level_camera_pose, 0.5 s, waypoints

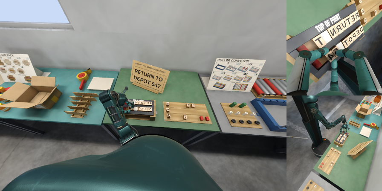R -94 626 351, 54 84 -3, 37 -27 -89, 29, tips 0 -27 152, 13 7 148, -23 13 152. Base. Camera 1554, 0 81 59, 100 0 0
R476656338554584497537473411029t500500500i500500500m500500500 B500500500

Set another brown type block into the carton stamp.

R476656337554584497537473411038t500499500i510505503m498501500
